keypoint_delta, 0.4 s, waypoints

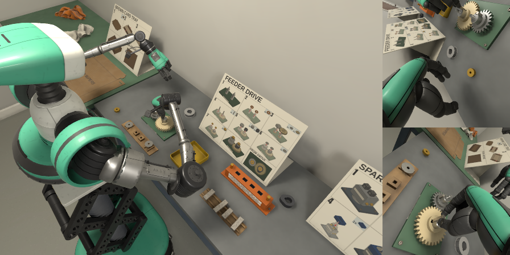R -144 843 831, 6 99 13, -60 -7 79, 0, tips 15 37 124, 16 55 126, 7 45 63, -10 43 56, -22 42 51. L -140 794 1080, 33 90 28, -51 -8 85, 52, tips 15 -13 124, 24 -80 125, 6 -80 126, -10 -40 66, -21 -39 60. Base. Camera 938, 0 75 67, 100 0 0

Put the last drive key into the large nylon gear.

R500510500504499497498499504t502512496i502488496m500499501r500500500l501499501 L500500500498499504502500496t500501500i500499500l500500500 B500500500
